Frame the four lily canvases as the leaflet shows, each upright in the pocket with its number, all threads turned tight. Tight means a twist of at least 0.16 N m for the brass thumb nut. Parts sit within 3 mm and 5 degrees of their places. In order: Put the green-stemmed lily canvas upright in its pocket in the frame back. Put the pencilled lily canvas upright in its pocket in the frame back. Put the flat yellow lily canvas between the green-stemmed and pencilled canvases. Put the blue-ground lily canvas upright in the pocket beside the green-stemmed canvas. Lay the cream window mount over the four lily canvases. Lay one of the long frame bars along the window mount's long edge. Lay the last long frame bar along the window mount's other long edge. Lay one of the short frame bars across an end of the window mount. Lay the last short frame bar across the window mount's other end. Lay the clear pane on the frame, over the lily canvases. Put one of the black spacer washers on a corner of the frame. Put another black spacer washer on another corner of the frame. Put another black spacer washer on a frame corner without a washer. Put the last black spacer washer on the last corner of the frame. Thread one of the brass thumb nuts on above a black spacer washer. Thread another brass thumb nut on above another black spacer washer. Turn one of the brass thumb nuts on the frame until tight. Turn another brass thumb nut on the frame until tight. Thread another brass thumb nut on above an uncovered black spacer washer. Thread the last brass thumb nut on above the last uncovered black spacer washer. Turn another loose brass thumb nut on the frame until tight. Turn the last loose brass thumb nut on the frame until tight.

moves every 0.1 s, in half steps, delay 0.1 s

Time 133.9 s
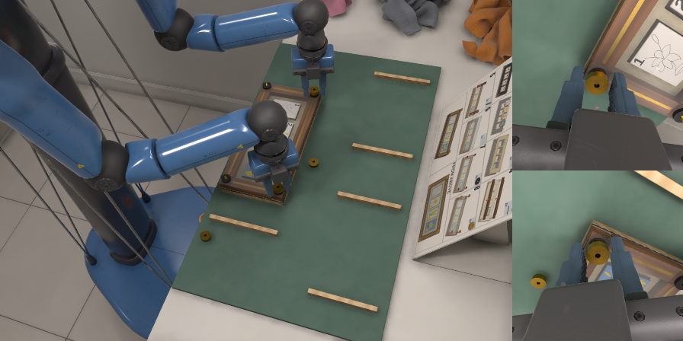C554 R482754414500600500414500450029e404706402 L506755484500600500402500480029e428708498

R500500500501384502500 L500500500501384502500
R500500500500382500500 L500498500500384500500
R500500500500382500500 L500498500500384500500
R500500500500384500500 L498500501500384500500
R500498500500384500500 L498500501500382500500
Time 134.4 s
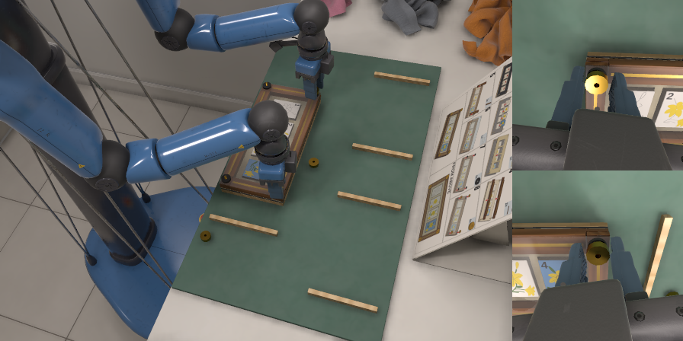C554 R482755414500600500508500400029e404706402 L506755484500600500475500403029e428708498

R500498500500384500500 L500500500500382500500
R500500500500384500500 L500498500500384500500
R500500500500382500500 L500498500500384500500
R498500501500382500500 L500500500500384500500
R498498501500384500500 L500500500500384500500
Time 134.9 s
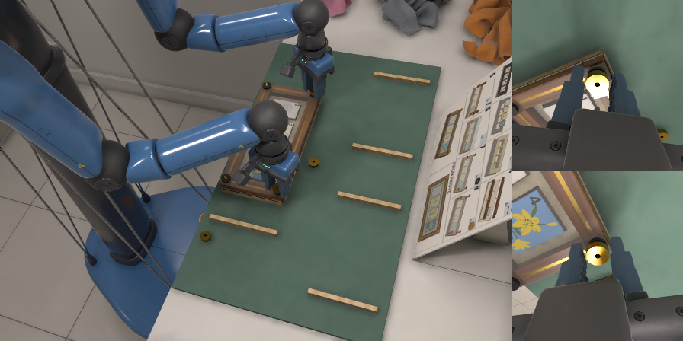C554 R482755414500600500593500464029e404706402 L506755484500600500576500435029e428708498

R500498500500384500500 L500500500500382500500
R500500500500384500500 L500500500500382500500
R500500500500384500500 L500500500500384500500
R500500500500384500500 L500498500500384500500
R500500500500392500481 L500498500500392500481
